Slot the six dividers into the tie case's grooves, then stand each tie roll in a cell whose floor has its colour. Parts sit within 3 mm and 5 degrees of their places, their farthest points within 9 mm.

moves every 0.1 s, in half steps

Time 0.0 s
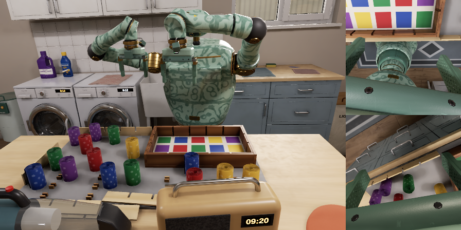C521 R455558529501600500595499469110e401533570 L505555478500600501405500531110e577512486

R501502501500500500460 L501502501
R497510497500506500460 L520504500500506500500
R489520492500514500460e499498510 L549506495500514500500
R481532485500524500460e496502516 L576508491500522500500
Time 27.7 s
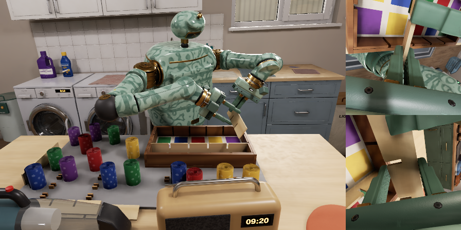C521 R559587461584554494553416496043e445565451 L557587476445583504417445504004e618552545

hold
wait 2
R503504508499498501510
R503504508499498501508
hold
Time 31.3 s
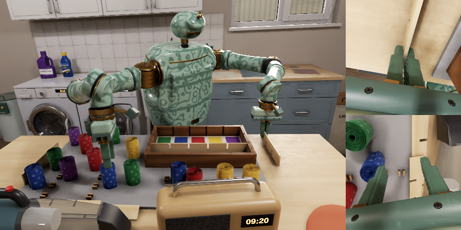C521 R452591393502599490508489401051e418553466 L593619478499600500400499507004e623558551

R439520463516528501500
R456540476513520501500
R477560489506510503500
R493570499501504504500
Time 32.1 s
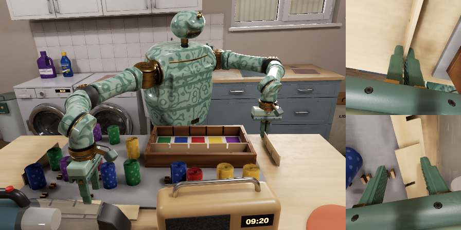C521 R441613386500600500492500400051e423558462 L593619478499600500400499507004e623558551

R509516508
hold
hold
L500502506
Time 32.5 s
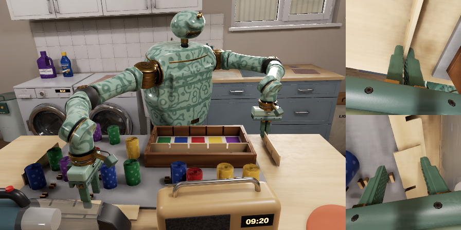C521 R441616386501600500491500400051e423558462 L593619478499600500400499507004e623558551

R513504504
R516516498 L501504504
R516524498499494499500
R513524504 L501504504
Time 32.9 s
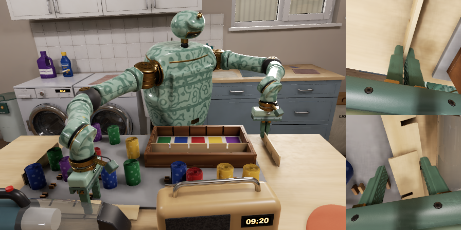C521 R441620384501600500492500400051e425560460 L593619478499600500400499507004e623558551

R514518508 L500504506
R516512510
hold
hold
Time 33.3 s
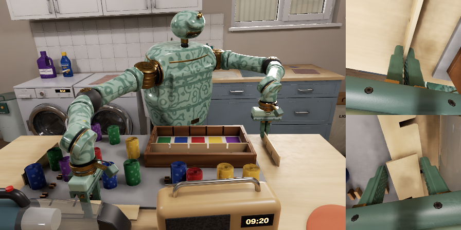C521 R441622384501600500492500400051e425561460 L593619478499600500400499507004e623558551

R517502514503494500500 L501504504500500500522
R519502515507494499500
R520502514
hold
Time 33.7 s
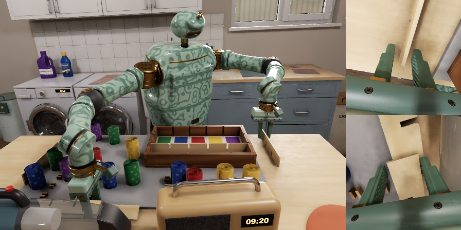C521 R441622384501600504492504400050e427561459 L593619478499600500400499507026e623558551

hold
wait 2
R521500512500494500483 L501476504
L499448504499500501500
L492430500500498508500
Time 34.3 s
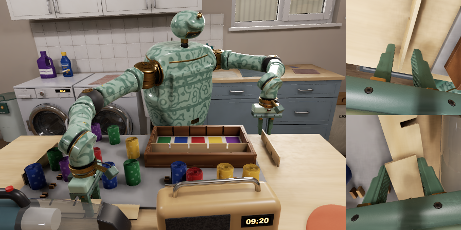C521 R441622384501600505491505400042e428561458 L593614478499600500400499507026e624555552

R519496513 L483424495502496518500
R517472514 L476432488502494527500
R516440515 L472446486502494533500
R519412518497494500500 L472454489500494534500
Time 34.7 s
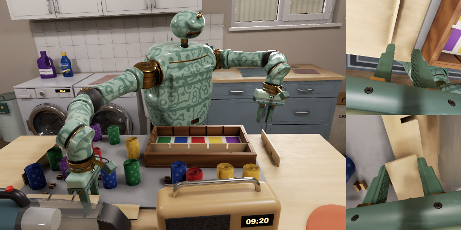C521 R440616384501600504491504401042e426559459 L588599475480598501402480503026e622549550

R521398521 L472454489500494534500
R527396527496490499500 L470454485500492534500
R539410532493486499500 L470454485499492533500
R558442543486478500500 L470456488498492531500e454506452
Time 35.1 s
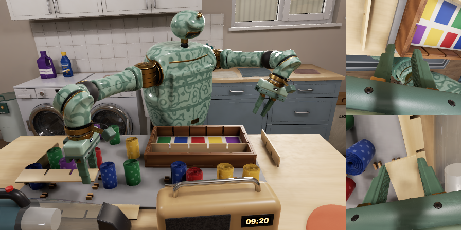C521 R443595388501600501494501400042e423553462 L582588471457590500410457498026e620549548

R578474554482470502500 L474458489499494530500e450514451
R581492560480468500500 L479468493499496524500e450512451
R581498560480468497500 L484478496497496517500e454506455
R584500560480468495500 L492490503e457502458
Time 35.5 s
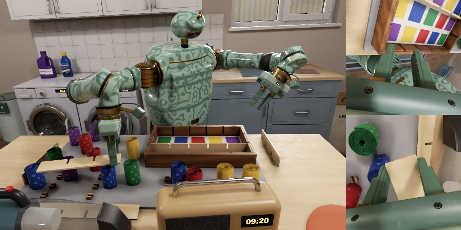C521 R459591399502599486517486402042e415553468 L577580468441581497419441495026e619552546

R586500561482468493500 L497498506500500503500e456494460
R586500561480468492500
R587500560480468492500
R587498560482468490500
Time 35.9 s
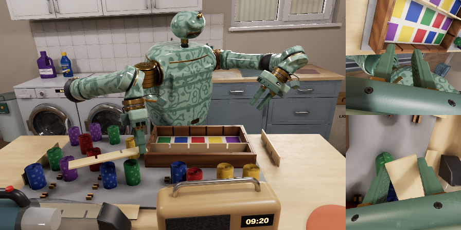C521 R477591412511595472537470412042e413553471 L577580468440580497420440495026e618552546

R587498560483468489500
R588498561483468489500
R590498563484468487500
R590498565484468485500
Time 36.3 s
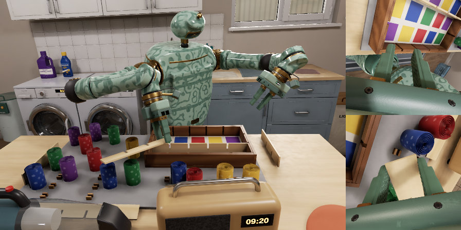C521 R495590424526589463553455428042e414553469 L577580468440580497420440495026e618552546

R590498565484468485500
R590498565486468486500
R590498565487468485500
R593498565488468483500
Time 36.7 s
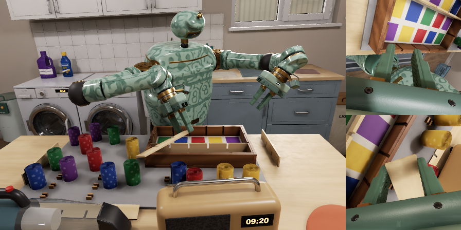C521 R514590437545581462562441447042e419555465 L577580468440580497420440495026e618552546

R593498568488468483500e522508480
R590498568488468483500
R591498570490466482500
R591500570493466482500
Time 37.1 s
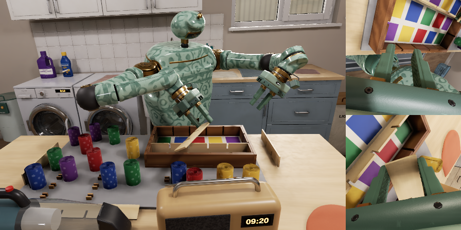C521 R532589450563571468563429468042e429557457 L577580468440580497420440495026e618552546

R590500571494468480500
R589498573494468480500
R587498577493468479500
R587500574496468479500
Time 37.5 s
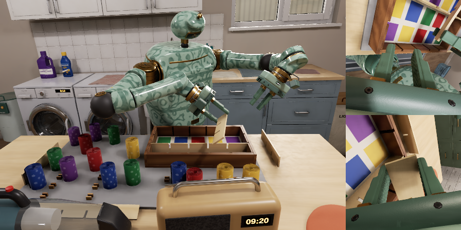C521 R551588465579558481557419486042e443563451 L577580468440580497420440495026e618552546

R587500574496468479500e531530494
R586500573497468480500
R579500571498470482500
R564500557500476483500
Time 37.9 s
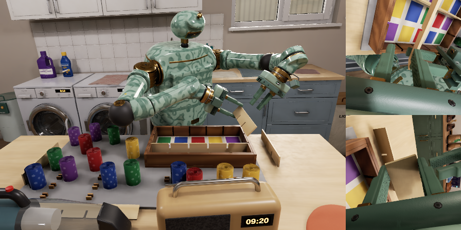C521 R568587479589545500545411500042e459571449 L577580468440580497420440495026e618552546

R544502540500484489500
R521504524500492494500
R509504514
hold
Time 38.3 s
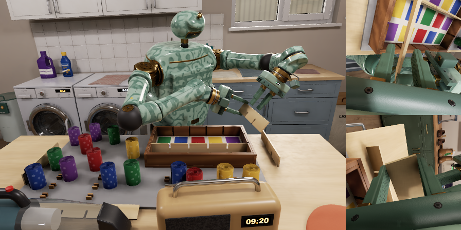C521 R574586484592540506540408503042e463574449 L577580468440580497420440495026e618552546

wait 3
R501504507
R501506507
hold
hold
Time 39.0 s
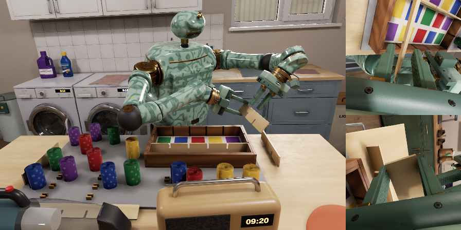C521 R574587484592540506540408503042e463575449 L577580468440580497420440495026e618552546

hold
L490512504494498500500
L480522500492496500500
L477530500
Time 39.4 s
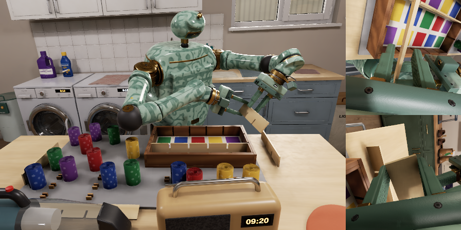C521 R574587484592540506540408503042e463575449 L574583467441580494420440496026e619554547

L479528502
L484520504
hold
hold
hold
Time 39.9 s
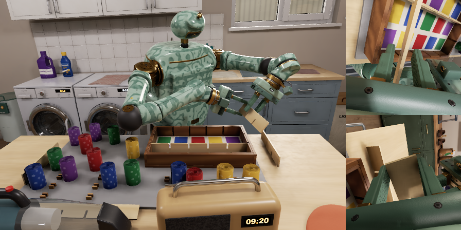C521 R574587484592540506540408503042e463575449 L571586467441580493420440496026e619557546

L500500506500500500474
hold
hold
hold
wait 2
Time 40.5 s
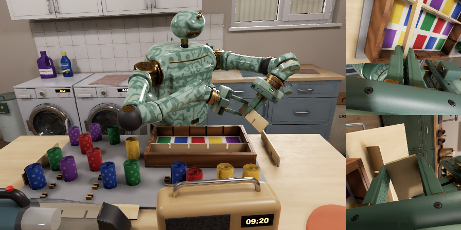C521 R574587484592540506540408503042e463575449 L571586467441580494420440496004e619557546

R503504508499498501540
R503504508499498501540
R503504508500500500540
R503502506500500500518
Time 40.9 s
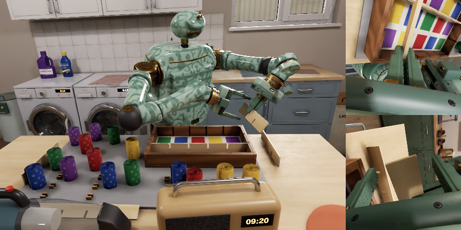C521 R574587484592540506540408502082e463575449 L572586467441580494420440496004e619557546

hold
hold
hold
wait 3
R487500504500500503500
